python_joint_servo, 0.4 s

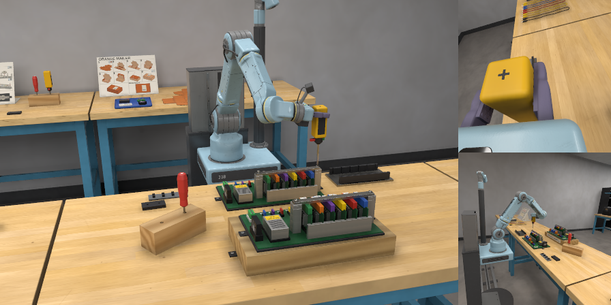R joints 0 28 7 103 58 92 25, 551 235 298, 1 99 -16, 100 -1 -3, 41. Torso joints 517. Base. Camera 1910 -394 686, -92 20 -33, 22 98 -2
arm.servo_j([-0.006, 0.487, 0.118, 1.798, 1.004, 1.603, 0.432])
arm.gripper.move(0.041)
torso.move(0.517)
base.move(0.000, 0.000, 0.000)

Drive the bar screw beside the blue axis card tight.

arm.servo_j([-0.008, 0.500, 0.117, 1.805, 1.004, 1.592, 0.423])
arm.gripper.move(0.032)
torso.move(0.516)
